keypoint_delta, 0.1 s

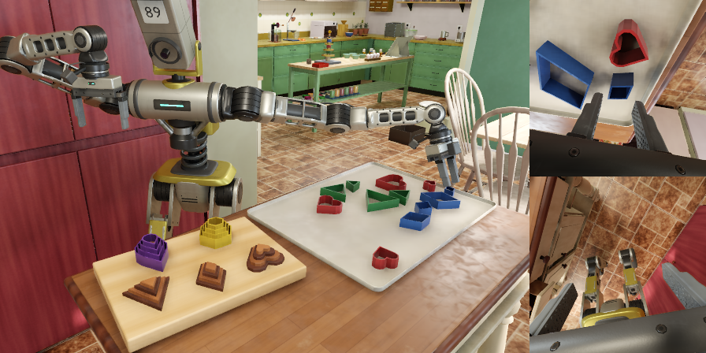R -419 294 1022, 0 100 0, -99 0 16, 110. L 570 491 1115, 27 90 -35, 80 0 61, 39. Base. Camera 546, 0 40 92, 100 -1 0

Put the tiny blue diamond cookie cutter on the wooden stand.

R500500500 L500515499
